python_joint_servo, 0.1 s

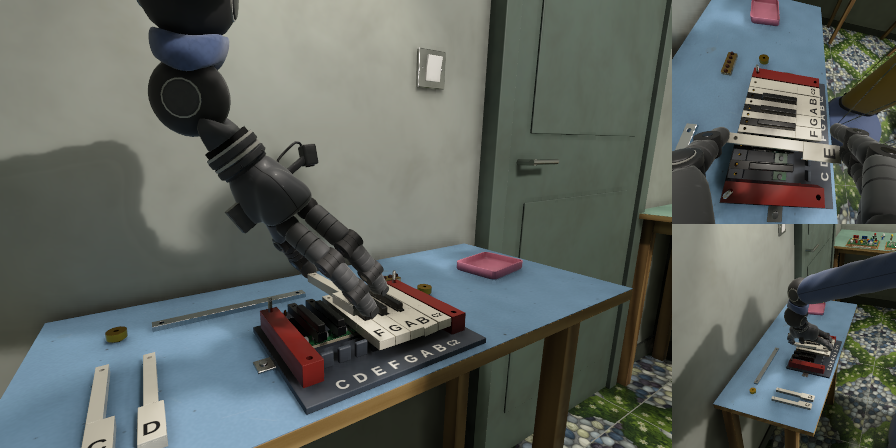R joints 103 -4 114 106 54 40 62, 470 -643 892, -58 -3 -82, -20 97 11, 137, tips 0 -83 177, 15 70 179, -15 84 177. Torso joints 665. Base. Camera 608 -241 1047, -33 -92 -20, -94 34 -1
arm.servo_j([1.799, -0.071, 1.993, 1.846, 0.947, 0.707, 1.084])
arm.gripper.move(0.137)
arm.move_thumb(0.000, -0.083, 0.177)
arm.move_index(0.015, 0.070, 0.179)
arm.move_middle(-0.015, 0.084, 0.177)
torso.move(0.665)
base.move(0.000, 0.000, 0.000)

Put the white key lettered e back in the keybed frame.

arm.servo_j([1.781, -0.064, 1.996, 1.852, 0.943, 0.688, 1.071])
arm.gripper.move(0.122)
arm.move_thumb(0.000, -0.075, 0.179)
arm.move_middle(-0.015, 0.071, 0.180)
